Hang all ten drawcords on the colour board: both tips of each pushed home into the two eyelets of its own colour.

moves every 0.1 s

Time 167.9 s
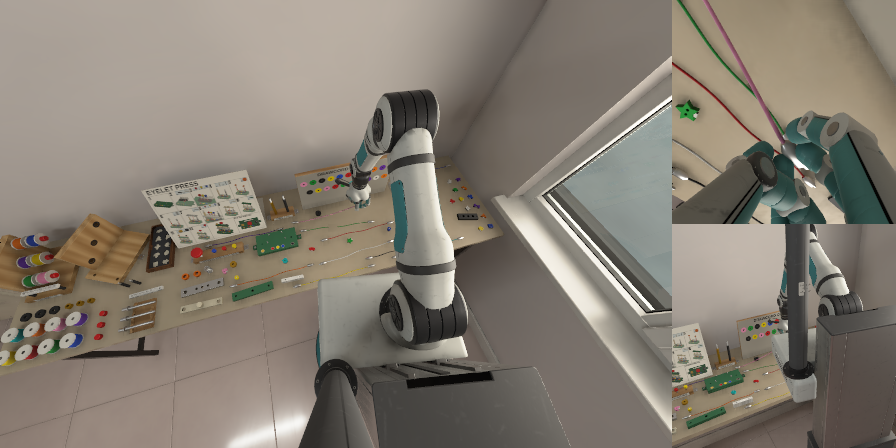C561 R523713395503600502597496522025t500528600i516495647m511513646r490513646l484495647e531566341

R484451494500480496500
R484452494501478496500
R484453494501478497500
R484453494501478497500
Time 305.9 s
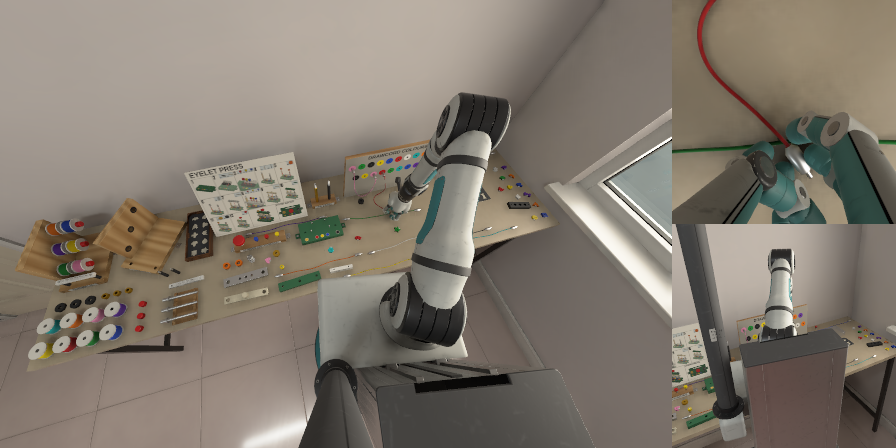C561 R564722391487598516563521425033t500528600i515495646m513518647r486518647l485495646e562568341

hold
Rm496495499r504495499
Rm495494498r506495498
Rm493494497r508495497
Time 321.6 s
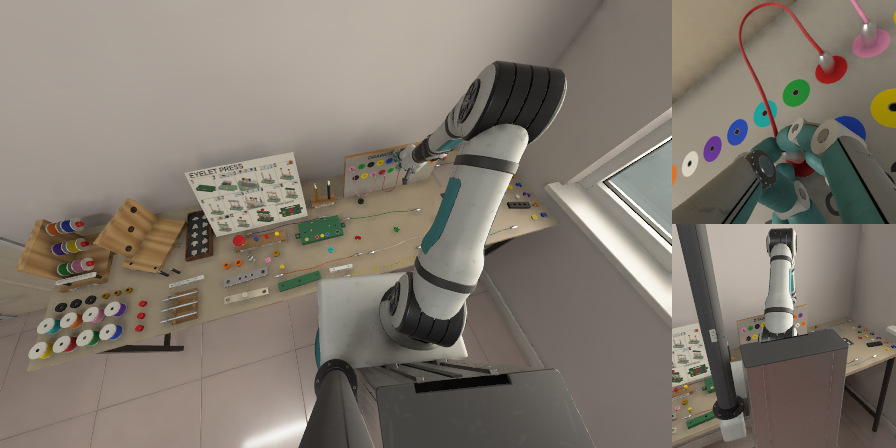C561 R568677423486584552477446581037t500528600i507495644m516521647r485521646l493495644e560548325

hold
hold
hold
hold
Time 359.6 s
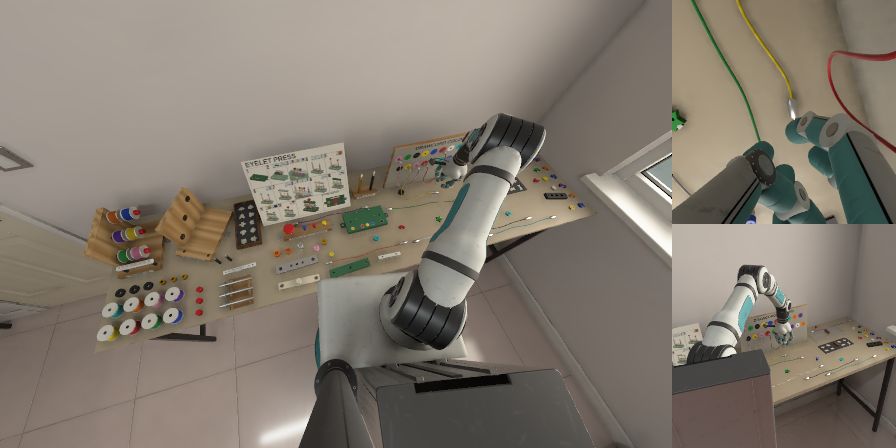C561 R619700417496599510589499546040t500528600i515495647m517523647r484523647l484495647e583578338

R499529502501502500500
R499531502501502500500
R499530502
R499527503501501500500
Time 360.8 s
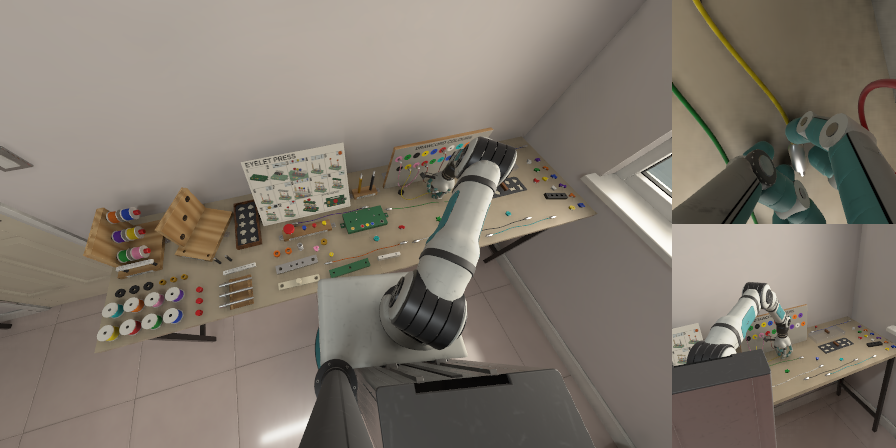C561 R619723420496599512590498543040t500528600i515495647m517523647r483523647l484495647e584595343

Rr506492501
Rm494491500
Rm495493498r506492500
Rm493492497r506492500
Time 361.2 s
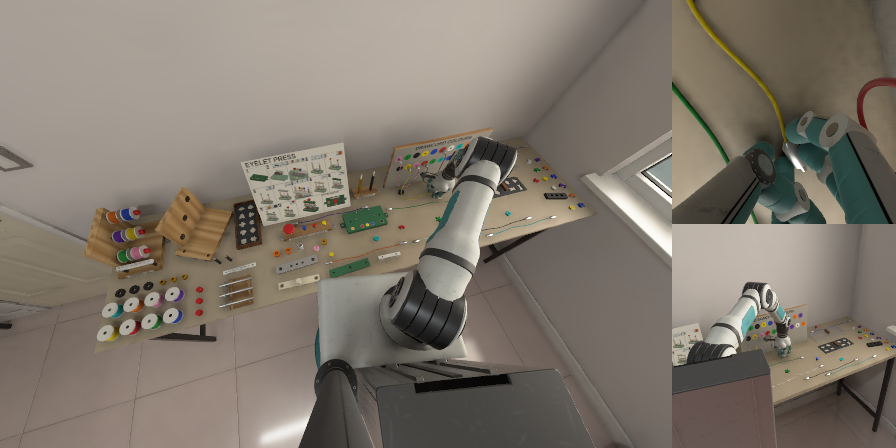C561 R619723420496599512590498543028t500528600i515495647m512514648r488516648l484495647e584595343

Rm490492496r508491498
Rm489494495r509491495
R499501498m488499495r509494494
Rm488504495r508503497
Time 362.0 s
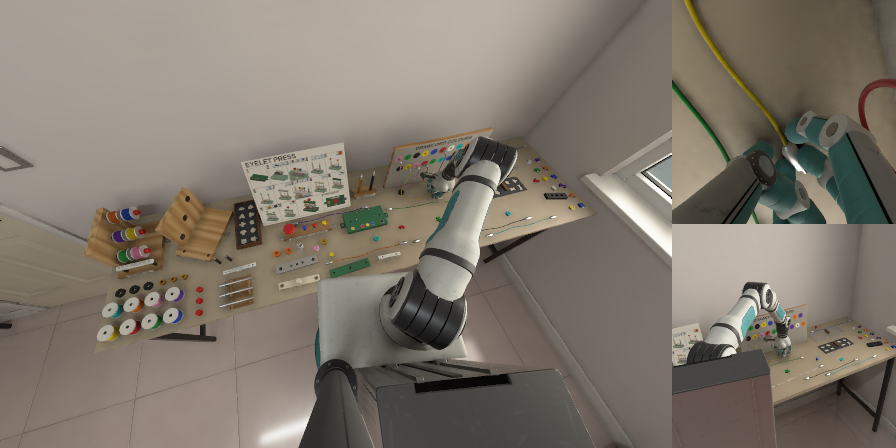C561 R619723419496599512590498543033t500528600i515495647m510519646r488520648l484495647e585595343

Rm489498499r515499495
hold
R500495498
R500486495
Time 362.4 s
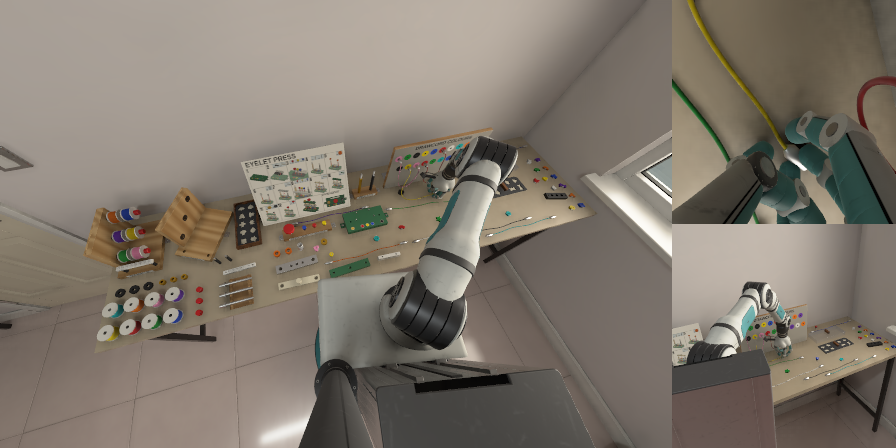C561 R619722419496599512590498543034t500528600i515495647m510518649r490524648l484495647e584594343

R499472492
R499458490499498499500
R497452491498492498500
R492452495497485498500m505498500
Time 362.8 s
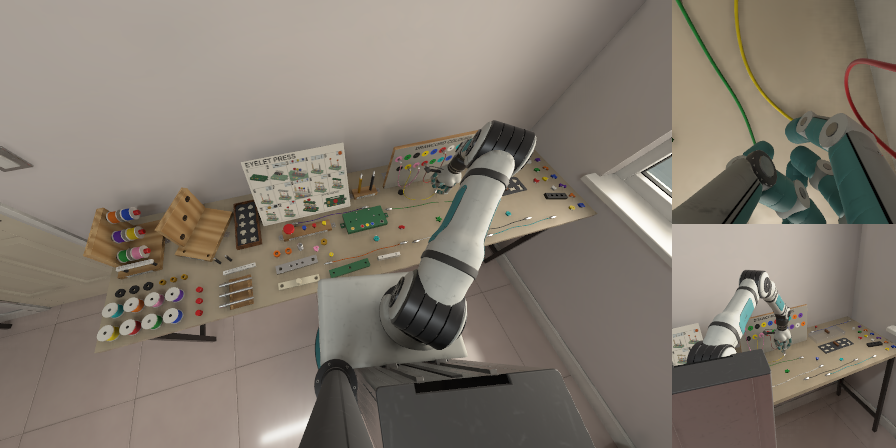C561 R618707416497599511588497548029t500528600i515495647m504515647r496524647l484495647e583580339

R488454499497479497500m505498500
R487457501496475496500
R486459502496474495500
R485461503497473495500
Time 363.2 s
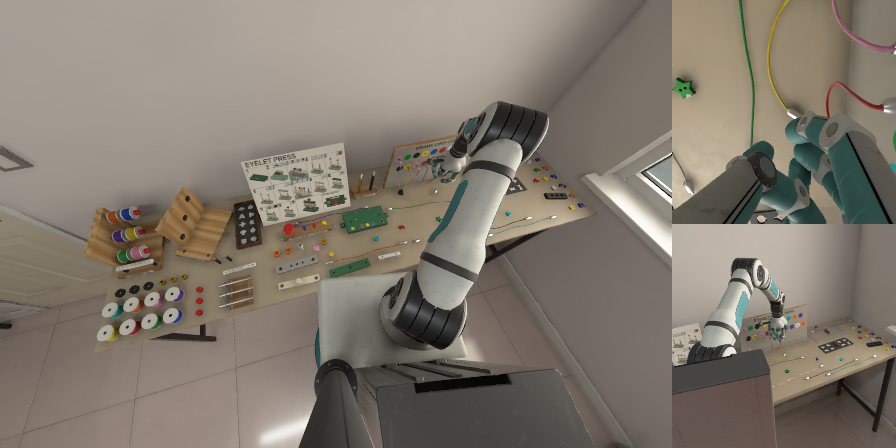C561 R613688416500600505565496576028t500528600i515495647m510512647r500522645l484495647e577568336

R485461503498473495500
R486461504499473494500
R486461505500473495500
R485462507501474496500
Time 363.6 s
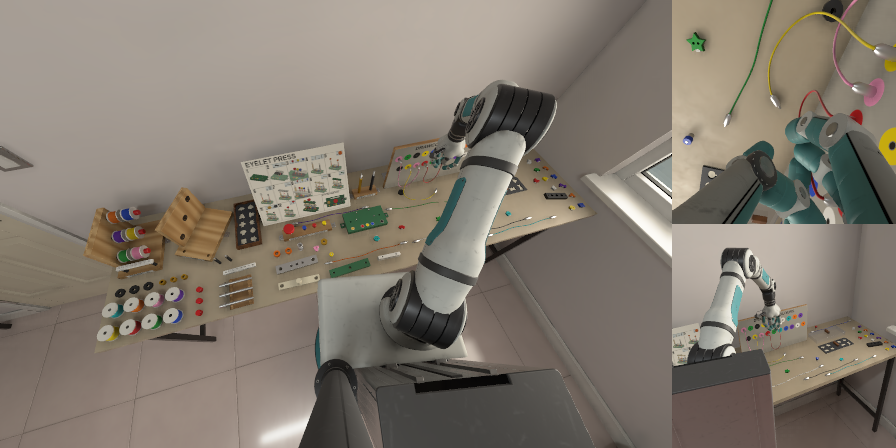C561 R607671418507600505528493596028t500528600i515495647m510512647r501522645l484495647e570559332

R485465511503474497500
R484469514505474499500
R486474515504477501500
R490479514502480504500
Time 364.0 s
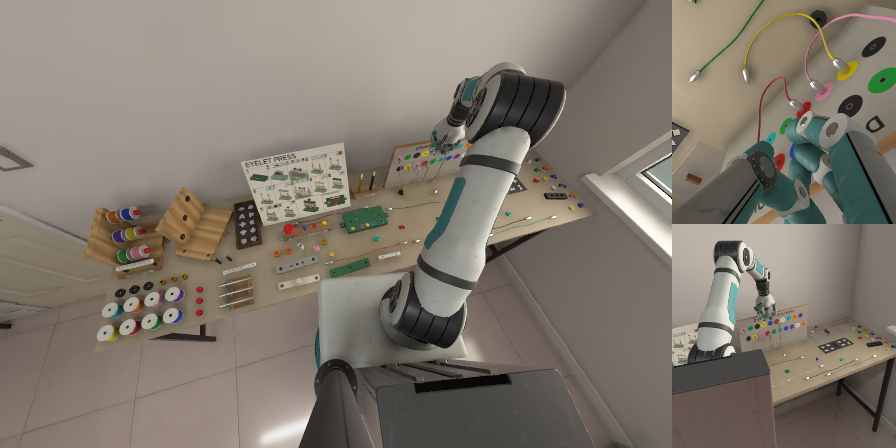C561 R601658424505599513491487599028t500528600i515495647m510512647r501522645l484495647e566553328

R496484510500484505500
R502488503497488504500
R504493499497493502500
hold
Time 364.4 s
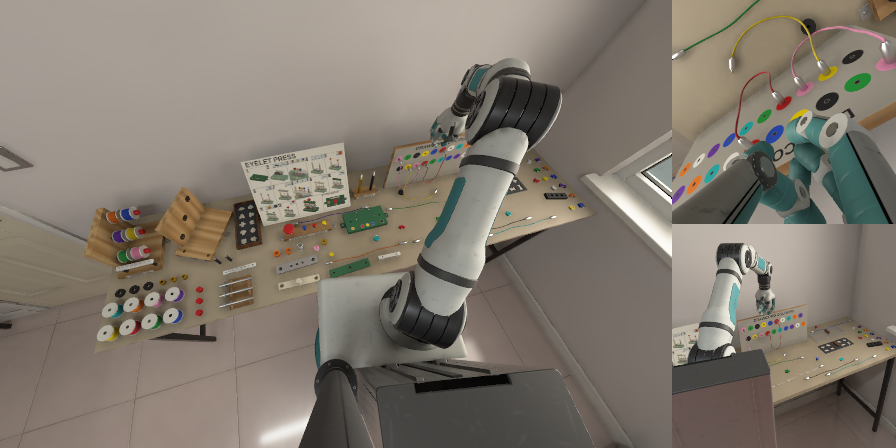C561 R600653427497599511473489596028t500528600i515495647m510512647r501522645l484495647e568556330

hold
R500498499500500500500
hold
hold
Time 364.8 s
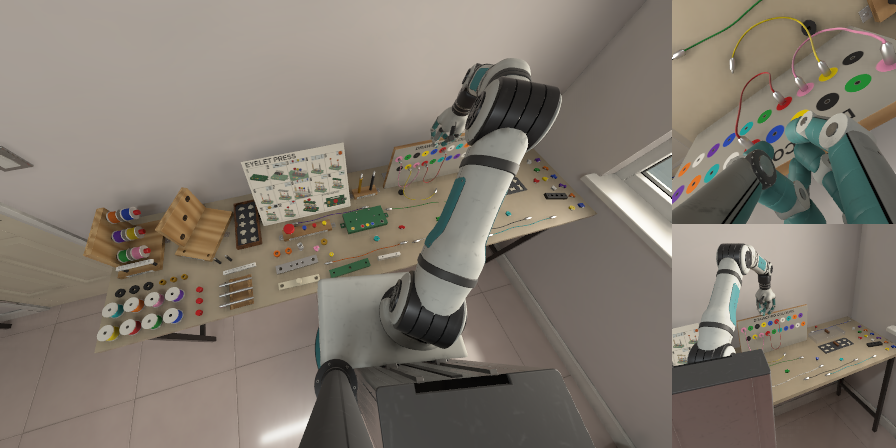C561 R600652427497599511472489595028t500528600i515495647m510512647r501522645l484495647e568556330

Rm505509500r484500502
hold
hold
hold
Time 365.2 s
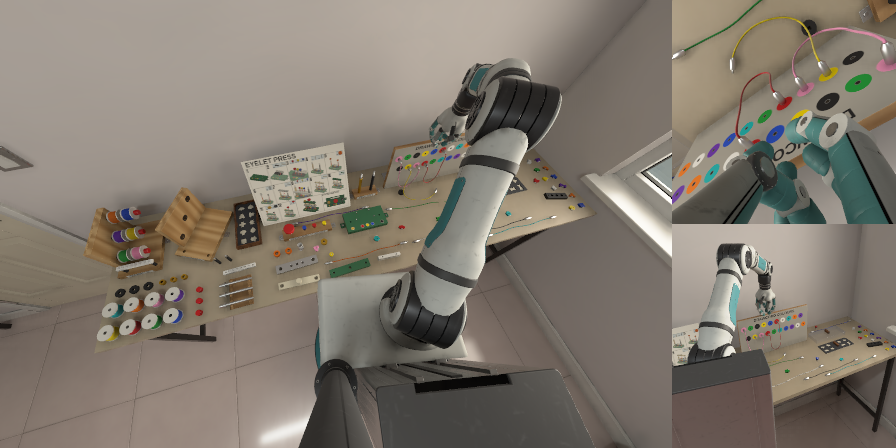C561 R600652427497599511472489596036t500528600i515495647m514520646r486521646l484495647e568556330

hold
hold
hold
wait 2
R505508495499504501500
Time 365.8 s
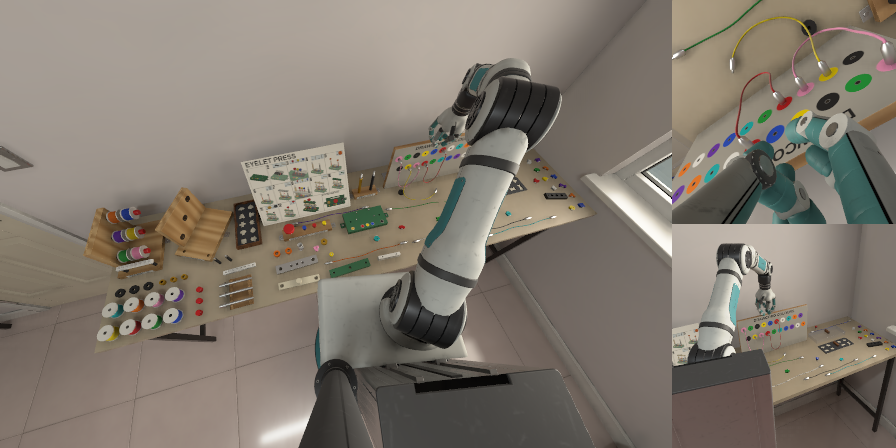C561 R600653427497599511473489596037t500528600i515495647m515521647r485522647l484495647e568556330

R510519491498509501500
R513529484498514501500
R514536479499518502500
R516540480500520501500
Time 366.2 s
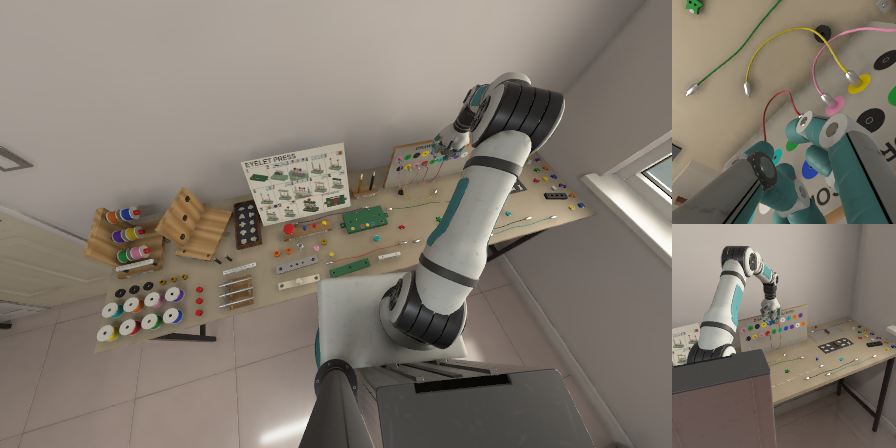C561 R606667420497600509496491600038t500528600i515495647m515521647r485522647l484495647e571558331

R518541484499520500500
R519542491498520499500
R521542498497520499500
R520537502496517499500
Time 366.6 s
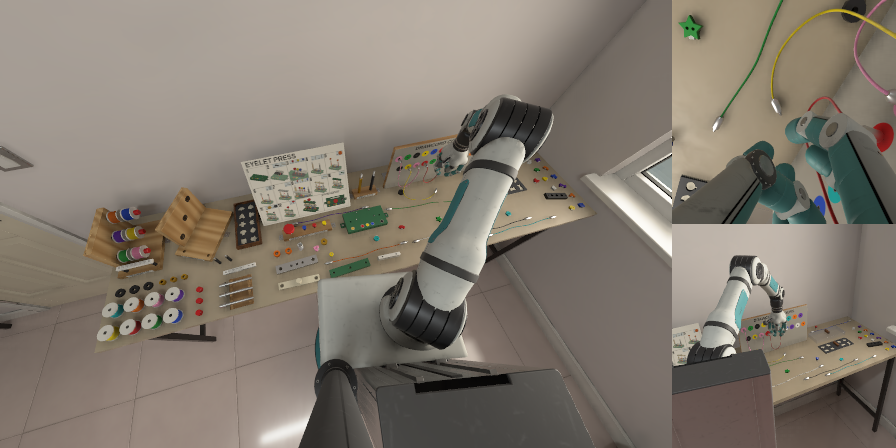C561 R615685417500600505526495596038t500528600i515495647m515521647r485522647l484495647e577567335

R519532503497514500500
R515524502498511500500
R511517501498508500500
R505508501499505500500
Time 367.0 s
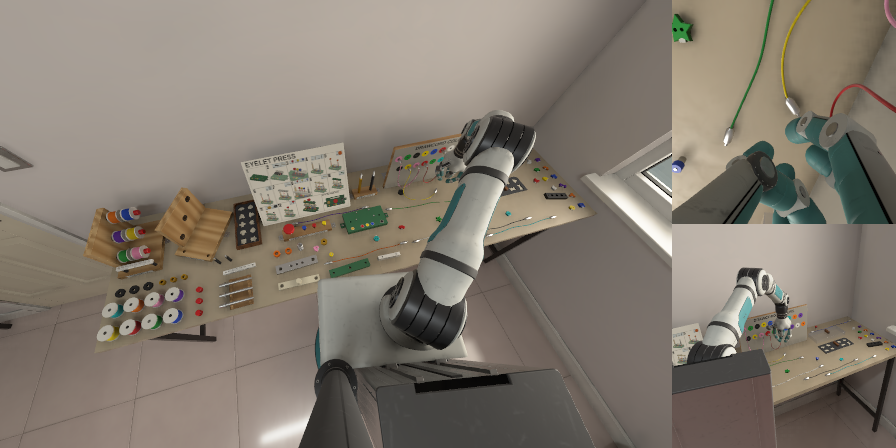C561 R621696419500600501540499591038t500528600i515495647m515521647r485522647l484495647e581580340

hold
hold
hold
hold
hold
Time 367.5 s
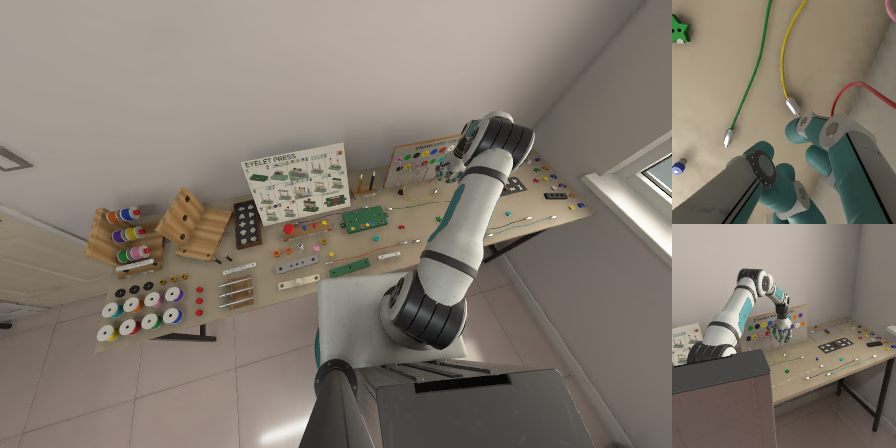C561 R621696419500600501541499591038t500528600i515495647m515521647r485522647l484495647e581580340

hold
hold
R499499499
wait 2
R499509500500501499500
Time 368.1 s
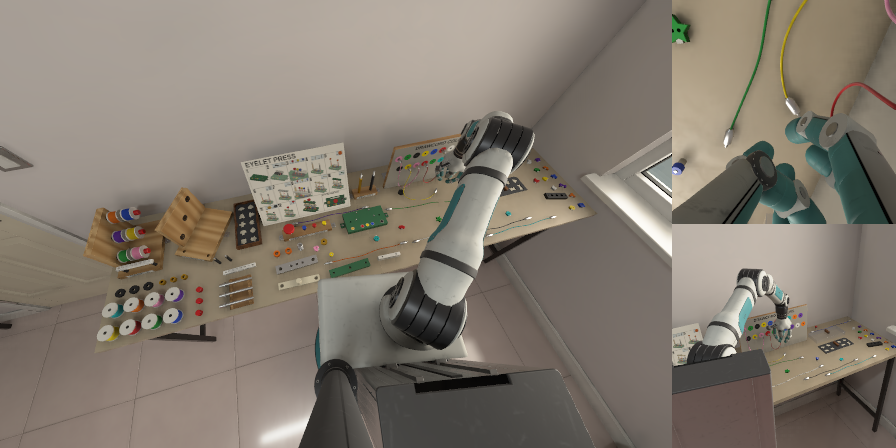C561 R621696419500600501541499591038t500528600i515495647m515521647r485522647l484495647e581580340

R499520500500503499500
R499528500500504500500
R499529500500505500500
R499530500501505500500
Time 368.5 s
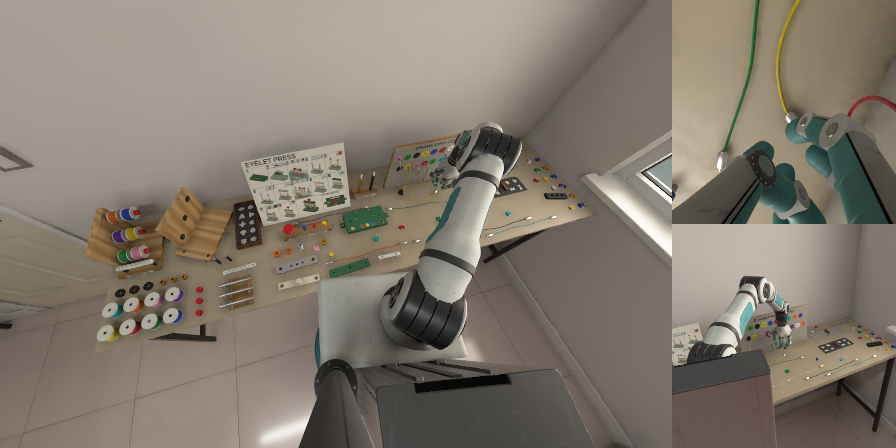C561 R621709419501600501547499588037t500528600i515495647m515521647r485522647l484495647e582588342

R499529500501504499500
R500528499
R499524500
R500518499
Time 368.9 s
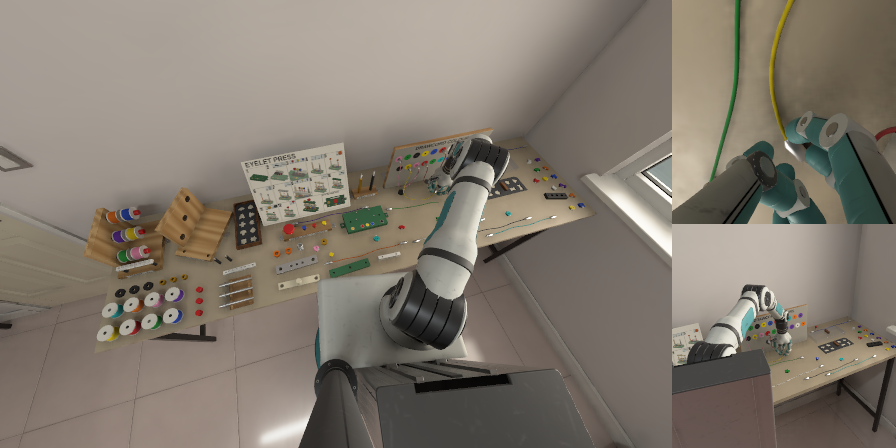C561 R621721420501600501549498587038t500528600i515495647m515521647r485522647l484495647e583597345

R500511499
R500505499
hold
hold
hold
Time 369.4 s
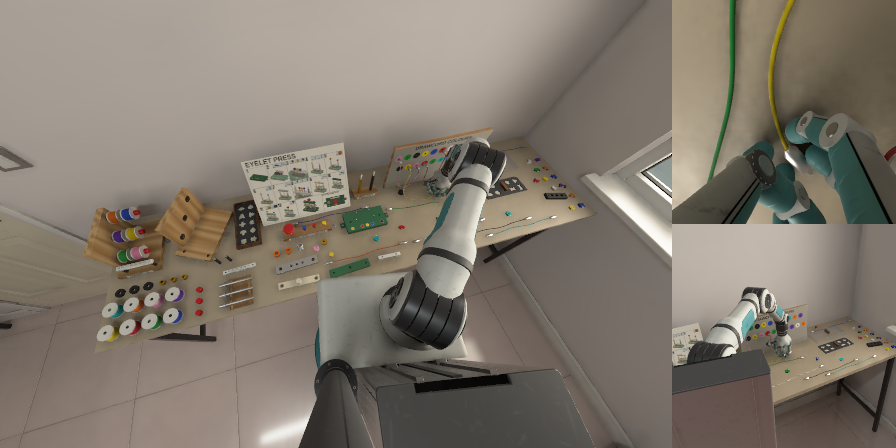C561 R621723420502600501549498587038t500528600i515495647m515521647r485522647l484495647e583600345

Rm494492500r506492500
hold
hold
Rm496495499r505494499
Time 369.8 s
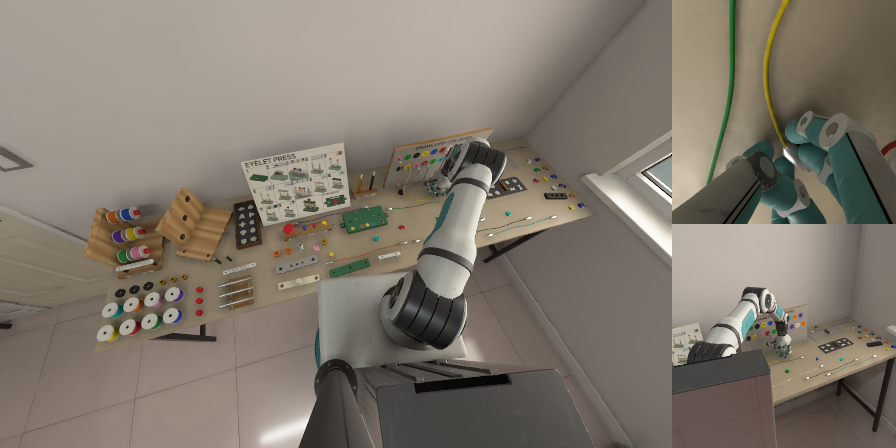C561 R621723420502600501549498587028t500528600i515495647m512515648r488515647l484495647e583600345

Rm494495498r507493498
Rm492495497r509492497
Rm490496496r510493496
Rm488498496r511496495
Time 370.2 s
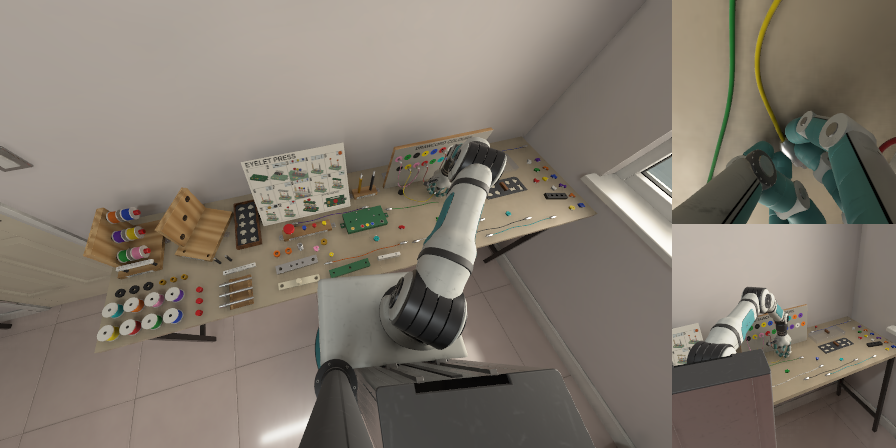C561 R621723420502600501549498587023t500528600i515495647m511511647r489510648l484495647e583600345

Rm487501495r511501495
hold
hold
hold
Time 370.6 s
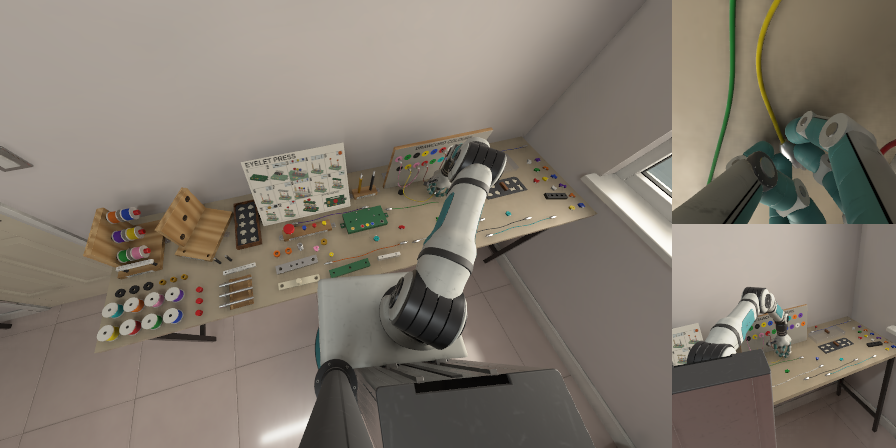C561 R621723420502600501549498587024t500528600i515495647m510512646r489511647l484495647e583600345

hold
R499489499
R499479499
R498467499501498499500
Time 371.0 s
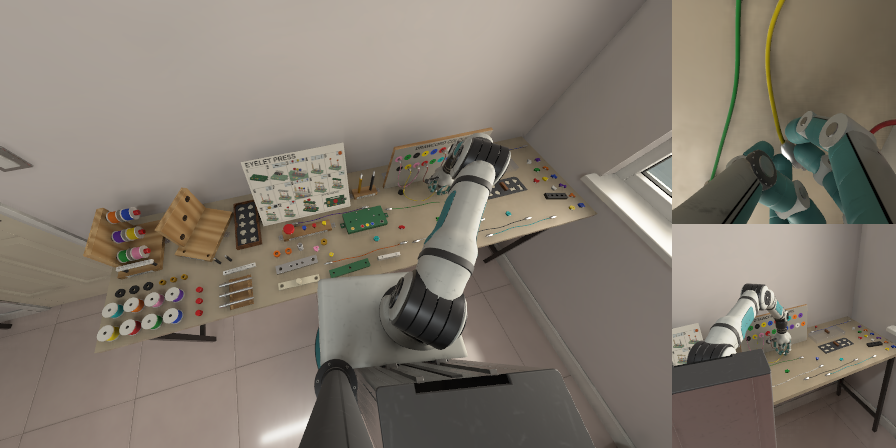C561 R621718419502600502549498587024t500528600i515495647m510513646r488512647l484495647e583596344

R497459497502496499500
R492455494505492500500
R486456492508486500500
R484456496507482499500
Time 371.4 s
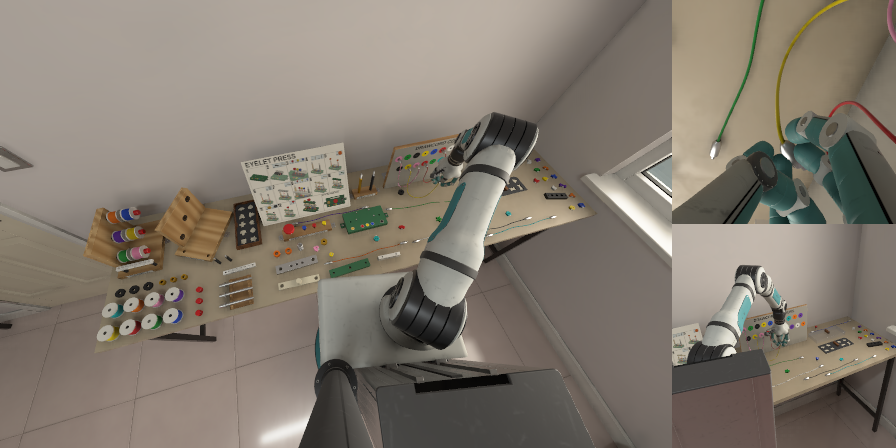C561 R617699418502599511534489593024t500528600i515495647m510513646r488512647l484495647e580577339

R484456501505481499500
R484456504503481498500
R484456504502481498500
R484455505502480498500
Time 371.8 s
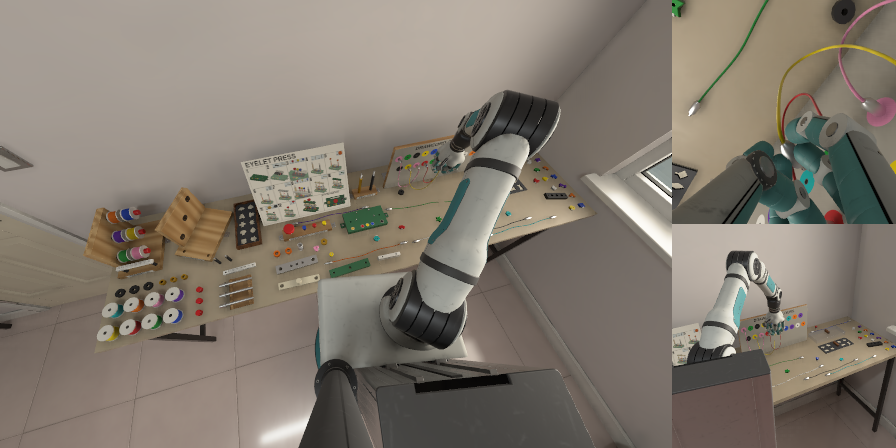C561 R610679420501599516505484599024t500528600i515495647m510513646r488512647l484495647e575563333

R485455507502481498500
R486456507500482499500
R486458508499484499500
R487464508499487499500
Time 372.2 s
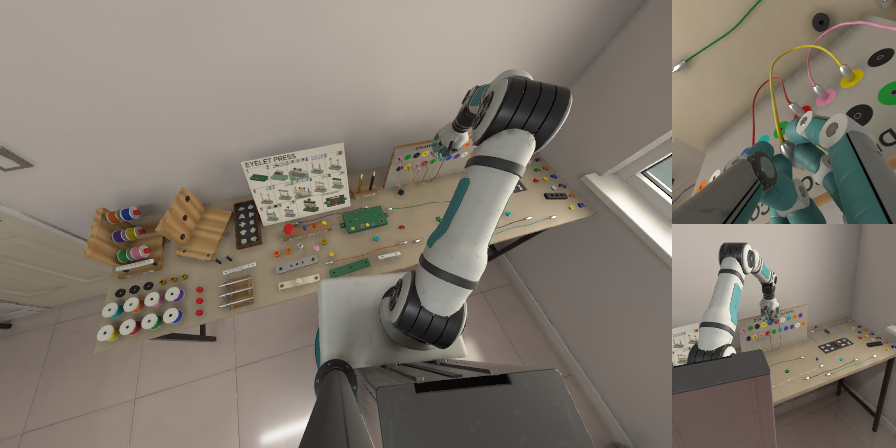C561 R603661424499599517479483596024t500528600i515495647m510513646r488512647l484495647e570555328

R489470508497491500500
R491478507495495500500
R493484507495497500500
R496492503
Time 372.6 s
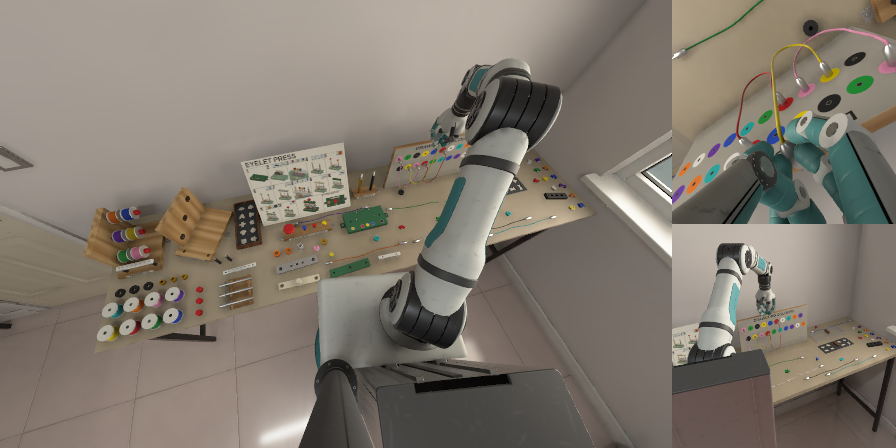C561 R600652427498599510472489595024t500528600i515495647m510513646r488512647l484495647e568556330

R499497500
hold
hold
hold
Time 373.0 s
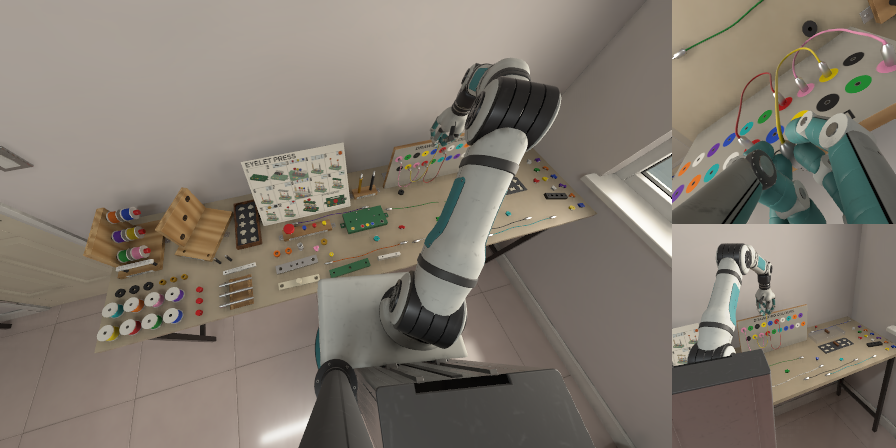C561 R600652427498599510472489595024t500528600i515495647m510513646r488512647l484495647e568556330

hold
hold
hold
hold
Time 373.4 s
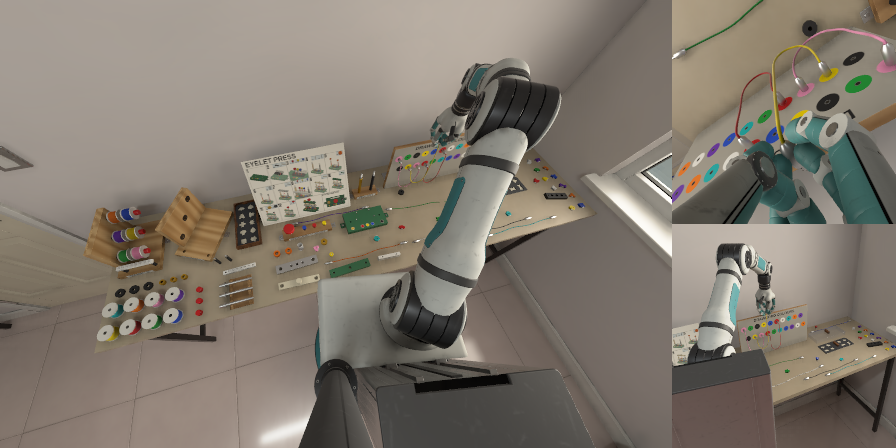C561 R600652427498599510472489595024t500528600i515495647m510513646r488512647l484495647e568556330

hold
hold
hold
R498501508498500500500
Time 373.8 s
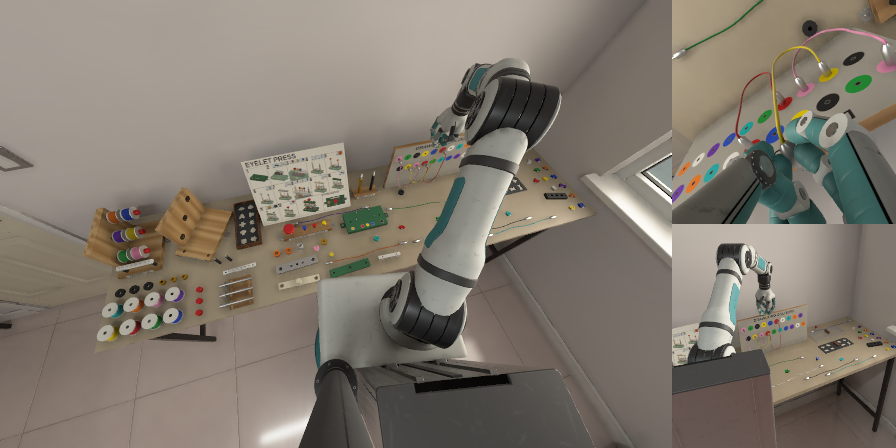C561 R600652427498599510472490595024t500528600i515495647m510513646r488512647l484495647e568556330

R496504517496501500500
R494508521495501499500
R495509519496500499500
R497510510
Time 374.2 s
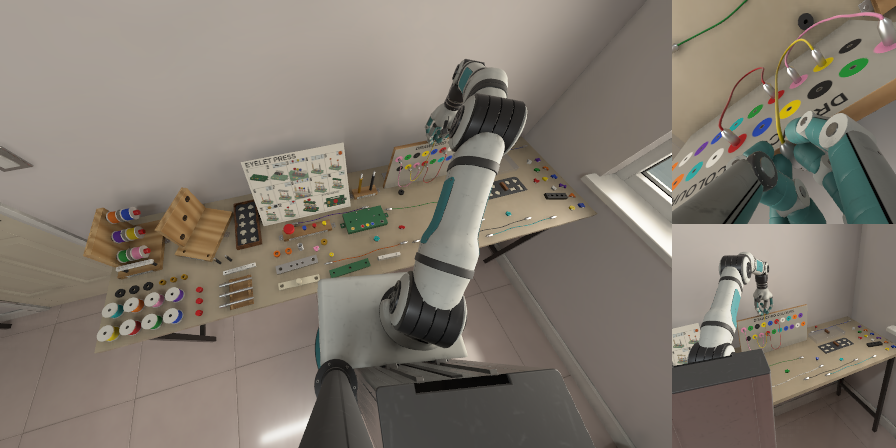C561 R598656435499600503472496596024t500528600i515495647m510513646r488512647l484495647e568567338

R499509502499500500500
R500504498
hold
hold
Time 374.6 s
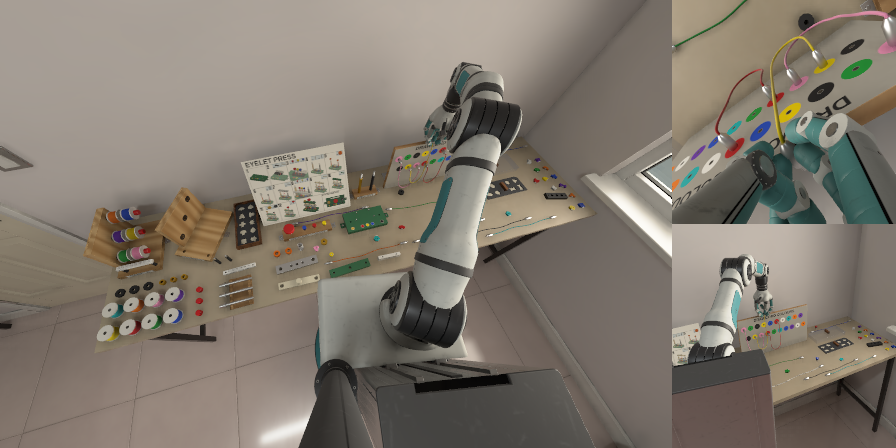C561 R598658436499600503472497596024t500528600i515495647m510513646r488512647l484495647e568570340

hold
Rm506508500r494508500
hold
R499499499m506508500r494508500
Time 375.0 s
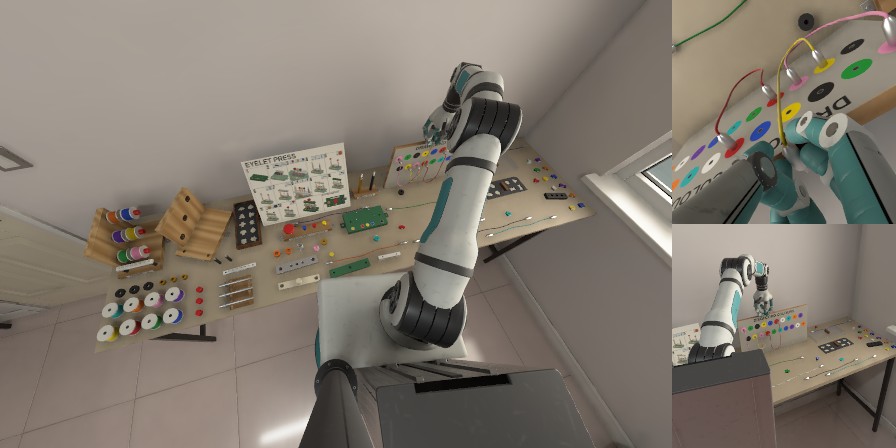C561 R598658436499600503472497596034t500528600i515495647m514518646r484518647l484495647e568570340

Rm506508500r495507500
Rm502503500r499503500
Rr502501500
Rm498498501
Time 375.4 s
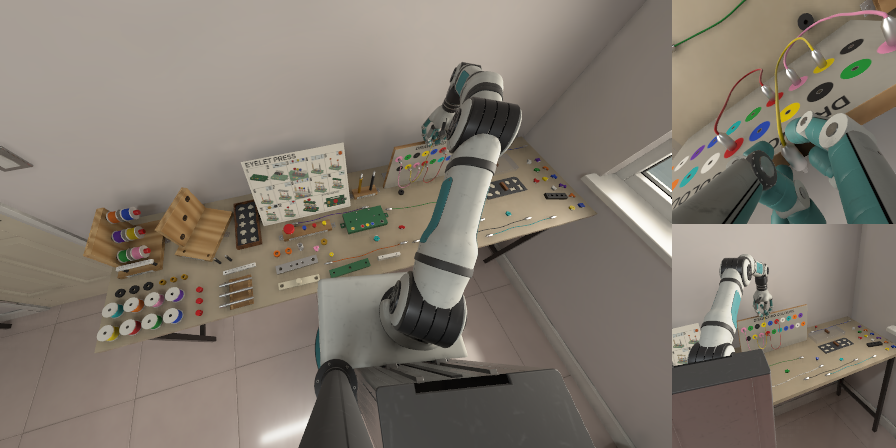C561 R598658436499600503472497596040t500528600i515495647m517523646r483522647l484495647e568570340

hold
hold
hold
hold
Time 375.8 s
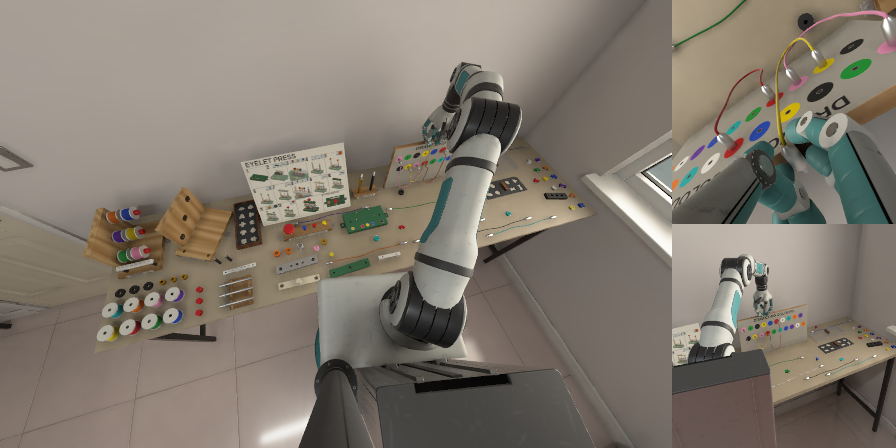C561 R598658436499600503472497596038t500528600i515495647m515521647r484521646l484495647e568570340

hold
hold
hold
R500500498504502501500
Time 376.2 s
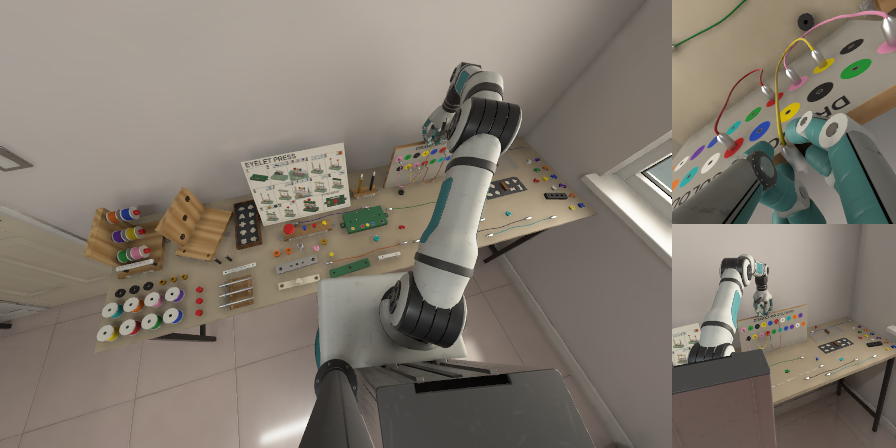C561 R598658436499600504473496596038t500528600i515495647m515521647r484521646l484495647e568570340

R500501498507503501500
R501500497509504502500
R500501496509505502500
R500501496510506502500
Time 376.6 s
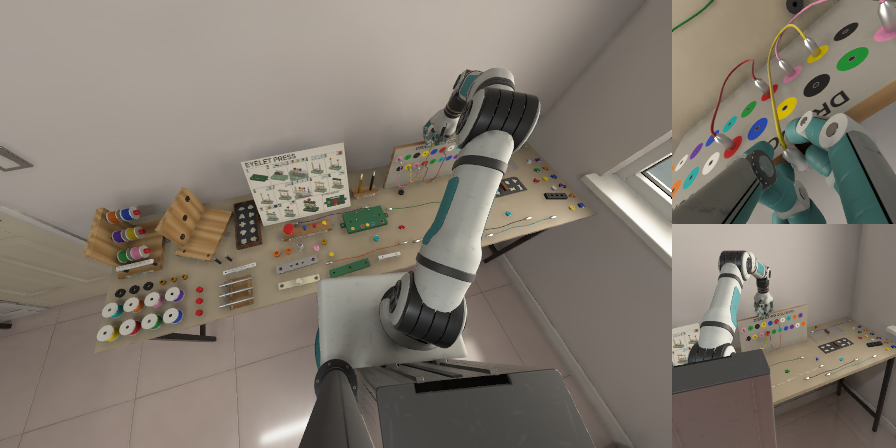C561 R598659435496599517480483596038t500528600i515495647m515521647r484521646l484495647e568563335

R500501497510505502500
R500501498509504502500
R499501498508504501500
hold
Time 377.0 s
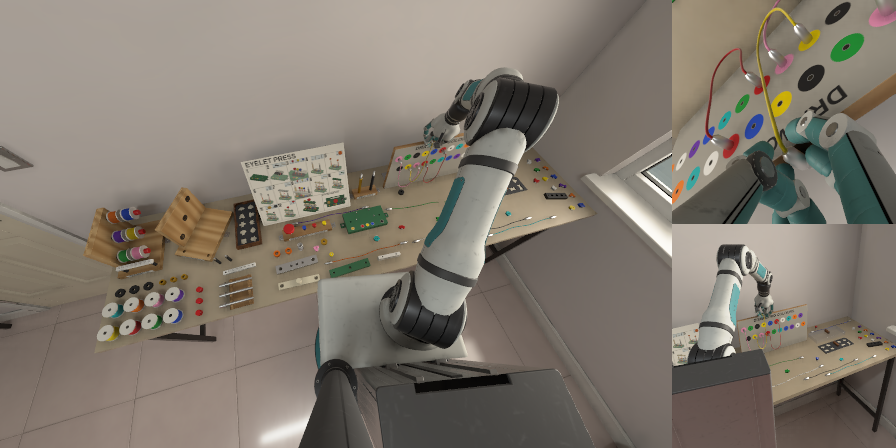C561 R597660435496595529487470595038t500528600i515495647m515521647r484521646l484495647e568557331

hold
hold
Ri491503499m497495500r504495500l510503499
Ri484505492l515505493
Ri484505491l517505491
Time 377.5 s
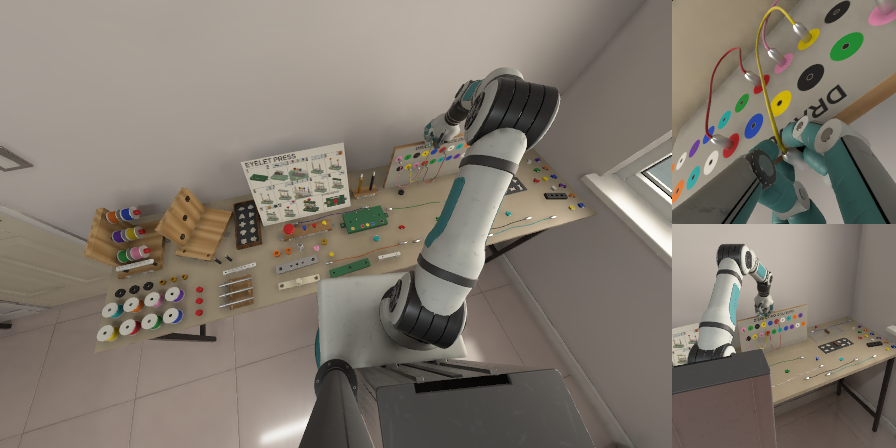C561 R597660435496595529486470595033t500528600i509497646m514519647r487518647l491497646e568556330

Rm496495499
Rm495494497r502497499l516504488
Rm493493496r503496499l519503486
Rm493493496r504496499
